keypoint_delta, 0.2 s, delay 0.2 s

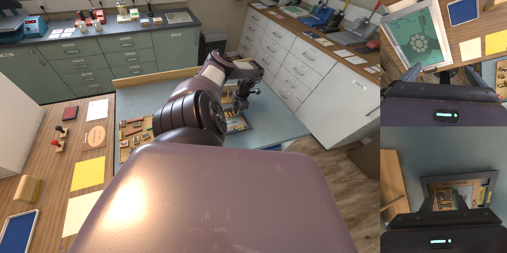R 278 673 609, 0 100 -1, 28 -1 -96, 47. L -459 391 -107, 0 100 0, 9 0 100, 110. Base. Head -85 53. Camera 1562, 0 80 60, 100 0 0

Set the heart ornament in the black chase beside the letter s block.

R481463489501500506499501495 L500500500500499500500500500 B500500500 E501500
